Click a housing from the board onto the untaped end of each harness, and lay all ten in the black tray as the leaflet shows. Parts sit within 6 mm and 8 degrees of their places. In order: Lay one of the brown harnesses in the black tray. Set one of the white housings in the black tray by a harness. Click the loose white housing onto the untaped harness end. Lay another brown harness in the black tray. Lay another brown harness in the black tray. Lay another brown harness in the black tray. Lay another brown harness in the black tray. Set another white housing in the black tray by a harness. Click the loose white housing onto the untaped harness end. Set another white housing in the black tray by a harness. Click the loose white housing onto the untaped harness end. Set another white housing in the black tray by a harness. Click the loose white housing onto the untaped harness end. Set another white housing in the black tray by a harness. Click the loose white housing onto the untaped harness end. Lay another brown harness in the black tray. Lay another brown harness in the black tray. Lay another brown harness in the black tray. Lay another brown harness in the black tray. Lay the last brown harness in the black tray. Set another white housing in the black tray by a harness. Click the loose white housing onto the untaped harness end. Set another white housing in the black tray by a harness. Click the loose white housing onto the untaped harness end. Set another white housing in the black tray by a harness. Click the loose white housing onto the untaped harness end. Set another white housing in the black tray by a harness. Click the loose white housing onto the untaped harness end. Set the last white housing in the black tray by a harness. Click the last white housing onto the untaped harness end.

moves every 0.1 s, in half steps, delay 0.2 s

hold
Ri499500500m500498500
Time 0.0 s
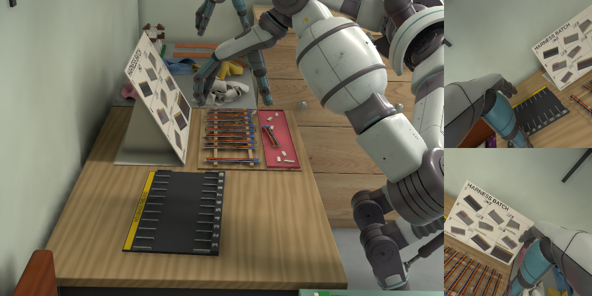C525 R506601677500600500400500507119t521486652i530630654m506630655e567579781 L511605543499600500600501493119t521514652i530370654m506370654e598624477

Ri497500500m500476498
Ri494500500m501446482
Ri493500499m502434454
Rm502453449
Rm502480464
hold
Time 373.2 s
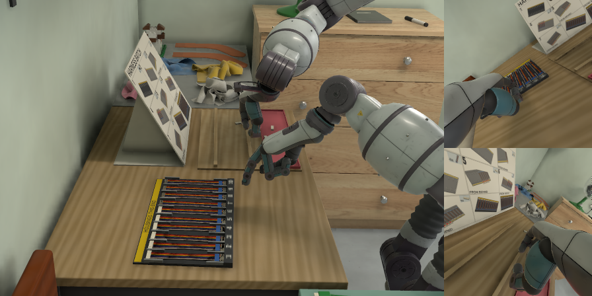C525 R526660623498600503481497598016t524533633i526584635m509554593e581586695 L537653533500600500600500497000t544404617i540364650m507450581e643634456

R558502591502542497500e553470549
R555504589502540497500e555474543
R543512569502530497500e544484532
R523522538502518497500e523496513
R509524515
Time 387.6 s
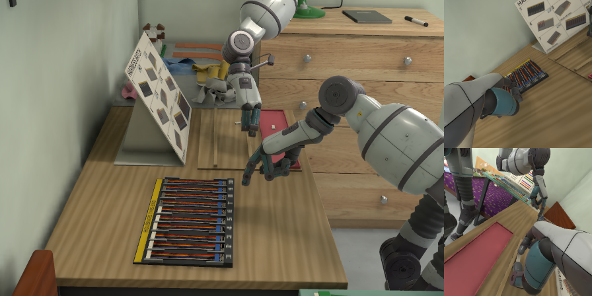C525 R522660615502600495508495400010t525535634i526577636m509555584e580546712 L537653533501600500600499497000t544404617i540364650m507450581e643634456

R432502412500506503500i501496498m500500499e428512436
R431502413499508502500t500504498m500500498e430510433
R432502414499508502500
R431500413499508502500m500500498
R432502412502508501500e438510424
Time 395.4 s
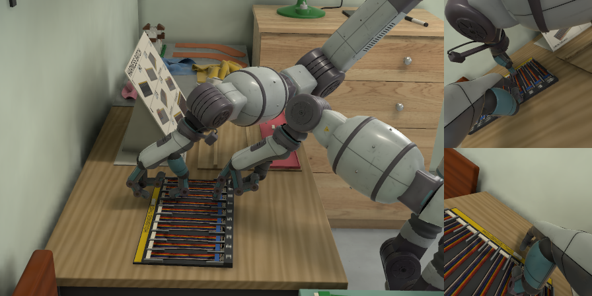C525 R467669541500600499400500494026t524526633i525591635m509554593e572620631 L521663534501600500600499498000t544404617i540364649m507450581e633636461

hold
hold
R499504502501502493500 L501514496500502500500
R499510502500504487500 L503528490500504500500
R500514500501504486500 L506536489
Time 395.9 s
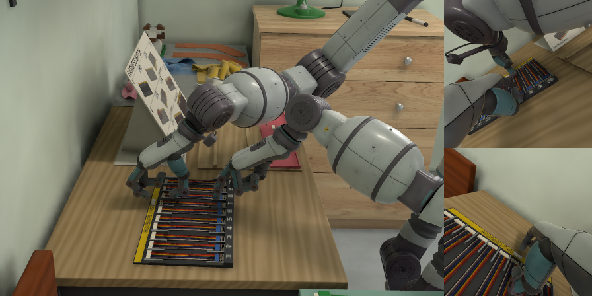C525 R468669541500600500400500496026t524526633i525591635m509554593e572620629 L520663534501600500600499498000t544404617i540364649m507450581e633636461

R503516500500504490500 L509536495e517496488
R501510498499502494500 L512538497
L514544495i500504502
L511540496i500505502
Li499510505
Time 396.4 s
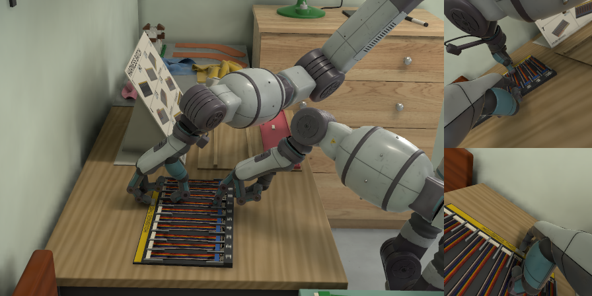C525 R469672541509600500400509499026t524526633i525591635m509554593e570619626 L522669533496600501600504496000t544404617i540357647m507450581e637635458

Li499513506
Li499515507
Li499517507
Li499518507
R494500501 Li499519507
R492500501 Li498519507
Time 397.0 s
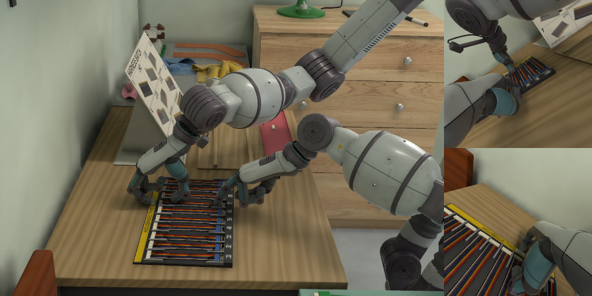C525 R469672541509600500400509499026t524526633i525590635m509554593e570619626 L523670533493600502600507496000t544404617i541355646m507450581e641635457

R492500501 Li498521508
Li498522508
Li498523508
Li498521507
Ri500501500 Li498522508
R500500500 Li498523508
R503500500 Li497524508
R511500499502500501500 Li497525508
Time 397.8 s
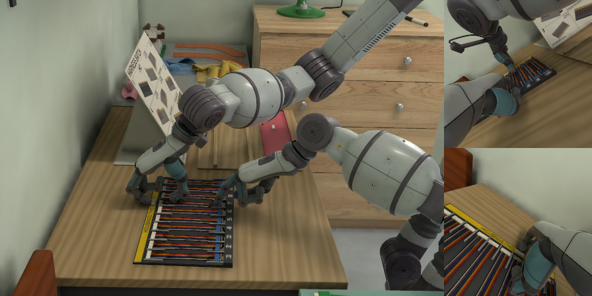C525 R468672542509600500400509499026t524526633i525590635m509554593e570619626 L522670533492600502600508496000t544404617i541357647m507450581e641635457

R514502498500500503500 Li497526508
R517504498499500504500e510506513 Li497527508
R515506497499500507500 Li497528508
R515508497501500511500i500499500 Li497529508
R514512498501500511500 Li496529508
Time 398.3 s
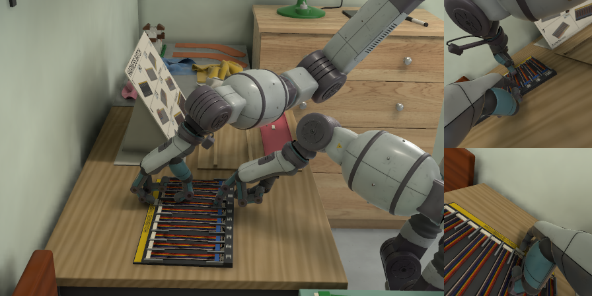C525 R471672541507600500400507500026t524526633i525591635m509554593e572620628 L522670533492600502600508496000t544404617i541358647m507450581e641635457

R508510499499500507500 Li496530508
Ri501496500 Li496530508
Rt500499501 Li496530508
Ri501495500 Li496531508
Rt500499502i500495500
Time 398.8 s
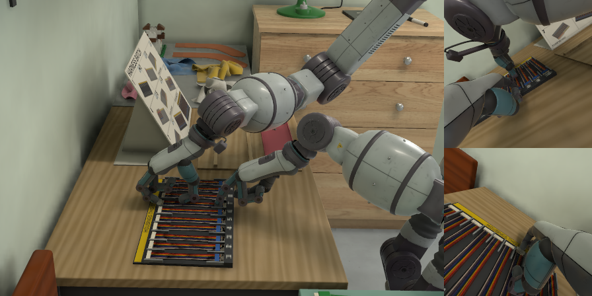C525 R473672541499600499400499500027t524527632i524593635m509554593e575622630 L522670533492600502600508496000t544404617i541361648m507450581e641635457

hold
Ri500494499 Li496531507
hold
Rt500498502
R503510500i501494499 Li496532507
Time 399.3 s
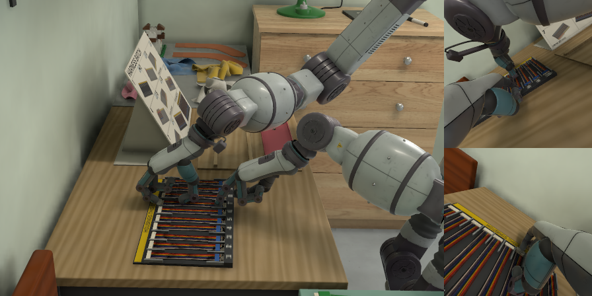C525 R473672541499600499400499500026t524526633i524592636m509554593e575622630 L522670533491600503600509496000t544404617i541362649m507450581e641635457

R507512501
R513512500502498501500i501494498 Li496532506
R518512499
R522514497501496498500i501492498 Li495532506
R524514498
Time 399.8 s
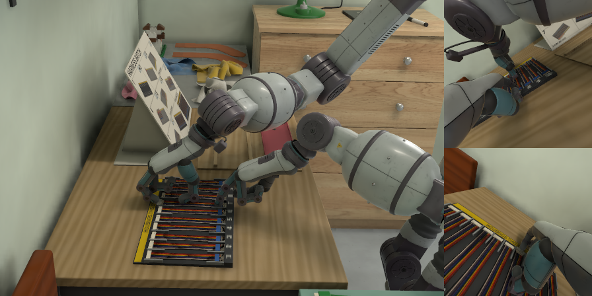C525 R474672541499600500400499500026t524527633i524593636m509554593e576622631 L522669533491600503600509496000t544404617i541363649m507450581e641635457

R527514498501496498500t500496501i502487497
R527516498i502484497
R530516498500496497500i503481496
Ri503477495
R521518499i504475493 Li496531506
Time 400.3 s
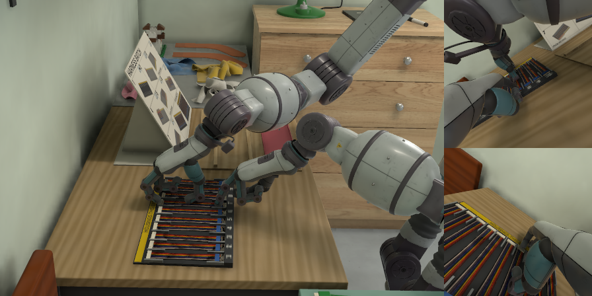C525 R477671541498600500400498497032t524525634i523601637m509554593e578623632 L521669533491600503600509496000t544404617i540364650m507450581e641634457

Ri504473492 Li496530506
Rt499497501i503477496
R511518499t500501501i502485499m500500499
R506518499t500505500m500500496
R503518500t501509499i503482497
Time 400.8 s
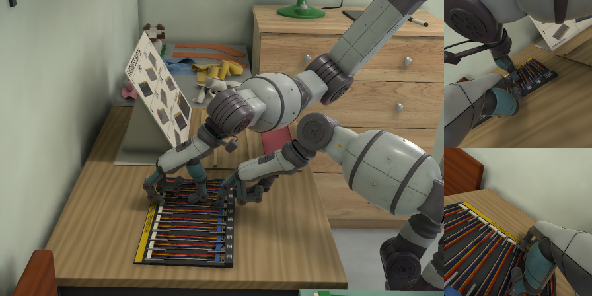C525 R478671541498600499400498496034t524524634i523602637m509554593e578624633 L522669533491600503600509496000t544404617i540365650m507450581e642634457

R500518500t501509499i503481497m500500496
R500516500502500494500m500500496 Li496530507
R501514498502500491500m500500496
R501512498501500488500t499491501i500495499m500499500
R500510497500502487500t499490500i500495498m500500507
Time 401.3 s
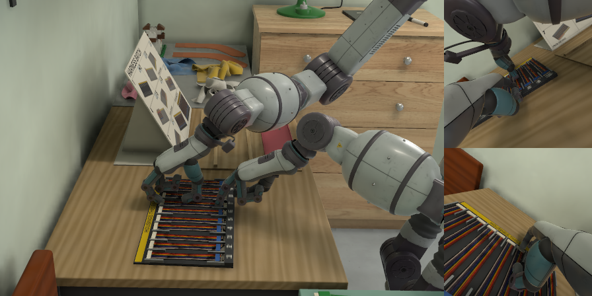C525 R476671541499600500400499496022t525533633i524597637m509555586e578623633 L522669533491600503600509496000t544404617i540365650m507450581e641635457

R487508497501504486500i501495498 Li496529506
R468504498501504483500i501494498e464480475
R468502498501504486500i501495499e466478479
Ri500499500
R497502500i499501501
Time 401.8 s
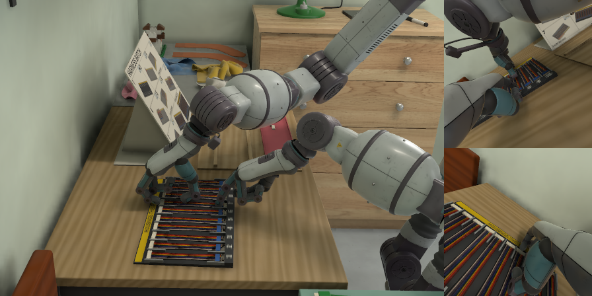C525 R473672541509600500400509499028t524524633i525591634m509555592e573621628 L522669533491600502600509496000t544404617i540364650m507450581e641635457

Ri499502501
Li495528506
Ri500501500
R498508499 Li495527505
R500510497
R501510498
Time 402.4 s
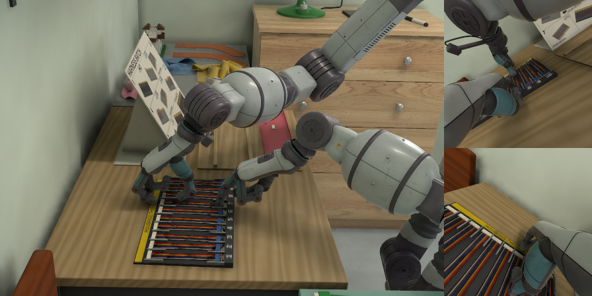C525 R472671541511599500401511500029t524524633i524592635m509555593e570619627 L522669533492600503600509496000t544404617i540365650m507450581e641635457

Li496527506
hold
hold
R493488499501500506500 Li496527506
R488466503500502510500t500501500i500498500 L508534496i496527506
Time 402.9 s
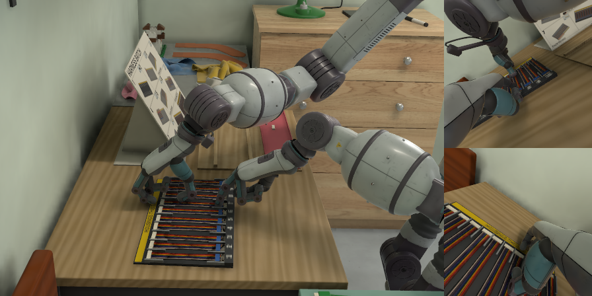C525 R472672541511599500401511500029t524524633i525592635m509555593e571619627 L522669533492600503600509496000t544404617i540364650m507450581e641635457

R498448516500506510500t500505500i500495500 L501520498
R517450533500514503500 L493504502i496526506
R539470561502526501500t500504500i500495500 L493482502
R555490583502536501500t500503500i500495500e549522551 L499466504
R566504597502540501500e560526557 L513456510i499511501
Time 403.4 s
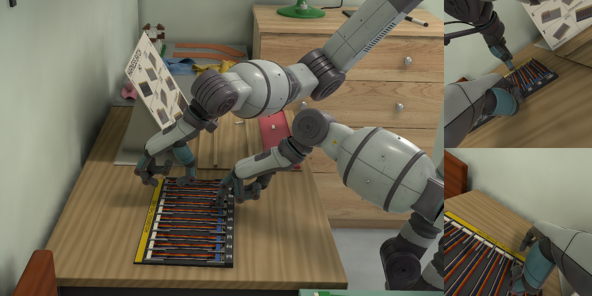C525 R473661546505600499400505507023t524528633i525588635m509555593e572620631 L520667533494600502600506496000t544404617i538373653m507450581e639635458

R568502596502540501500t500503500i500498500e564522552 L531450519i500504500
R569506597503542500500e564522545 L558458530i503482497
R568506596503542500500t501502499i501496499m500500499e564520542 L575470538i503477495
R568510596504542498500t500499500i500500501m499500500e563518539 L565482533i503481495
R568506596504542498500t500499500i500499500e562514538 L544488522i502490497
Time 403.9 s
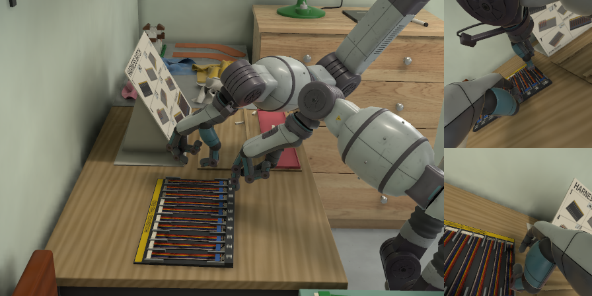C525 R489660570501600498409502541016t524532633i526584635m509555593e587626645 L529656538500600500600500496000t544404617i538379654m507450581e635636460

R566506597506542499500t500500501i500502501m500500501 L526494512
R568510596506540499500i500501500 L514502508
R568508596504542498500t500501500 L506502505
R568506596504542498500e561506532 L506502502
R568506596506542499500e559502535
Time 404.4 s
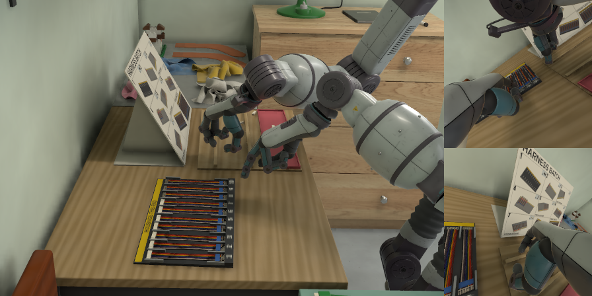C525 R506660595500600499430500571016t524532634i526583635m509555593e604630655 L537653542500600500600500496000t544404617i540364650m507450581e640637463

R566504594506542499500e558502533
R564504593504540498500e574518502
R561502591504540498500e604544441
R563506592504540498500e618556397
R567506593506542499500e607546391 L501502498500498500500
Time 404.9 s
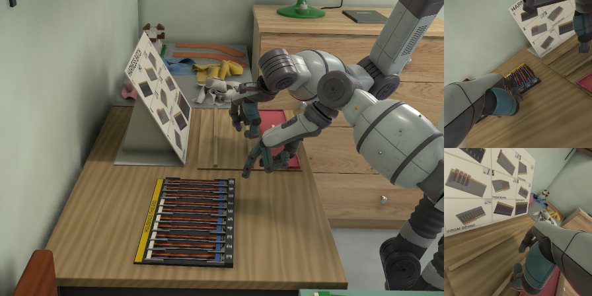C525 R522660619499600501460499591016t524533633i526583635m509555593e621632662 L538653542500600500600500496000t544404617i540364650m507450581e640637463

R569506597508542499500e588532406
R568504598508542499500e571520418
R566508594507540498500e555514429
R561510585507538498500e541508443
R543520559504528498500e528504464
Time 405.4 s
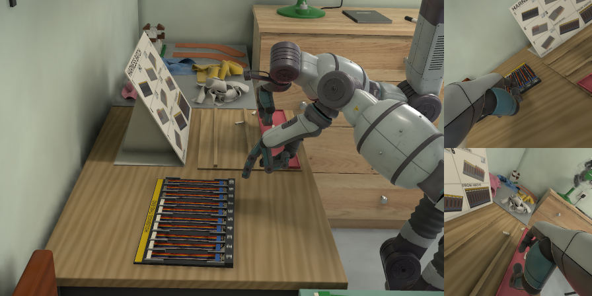C525 R538660644500600503495497600016t524533633i526583635m509555593e646642638 L538653542500600500600500497000t544404617i540364650m507450581e641637463

R523526533504514498500e518502483
R510526513504506498500e512500494
R505518506
R500508503
hold
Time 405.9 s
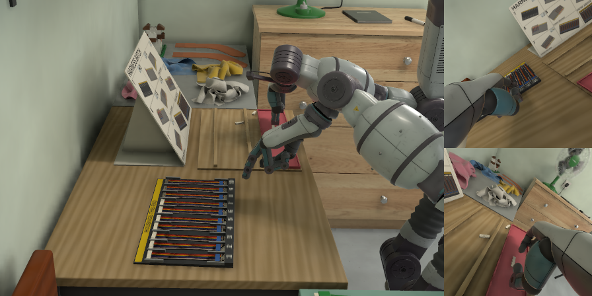C525 R546665655501600505512495599016t524533633i526583635m509555593e653643630 L538653542500600500600499497000t544404617i540364650m507450581e641637463

hold
R502500501500502500500
hold
R500502500
hold
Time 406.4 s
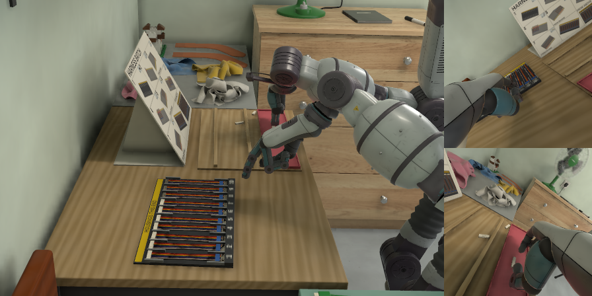C525 R546665655501600505513495599016t524533633i526583635m509555593e654643630 L538653542500600500600500497000t544404617i540364650m507450581e641637463

hold
R502498501
R503496500
hold
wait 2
R494512501
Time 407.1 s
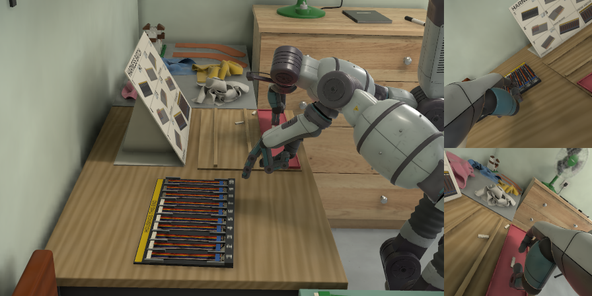C525 R546665655501600505513495599016t524533633i526583635m509555593e654643629 L538653542501600500600499497000t544404617i540364650m507450581e641637463

R490524503
R493530502
R497526500
R500518500
R500510500
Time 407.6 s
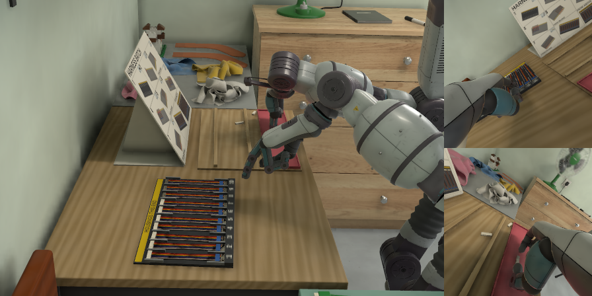C525 R545670655502600505513495599016t524533633i526583635m509555593e653643629 L538653542501600500600499497000t544404617i540364650m507450581e641637463

hold
hold
Rt500502500i500498500
Rt500505500i501495500
hold
Ri501495500
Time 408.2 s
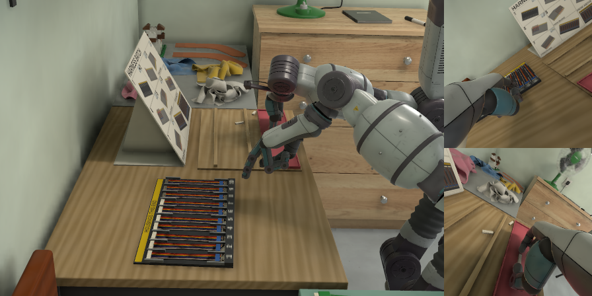C525 R545671655501600505513495599014t524534633i526582635m509555593e654643628 L538653542501600500600499497000t544404617i540364650m507450581e641637463

Rt500499500i500498500
Rt500499499i500498499m500500499
Rt500501498i500497498m500499496
Ri500498499
Rt500504499i500497499m500500496
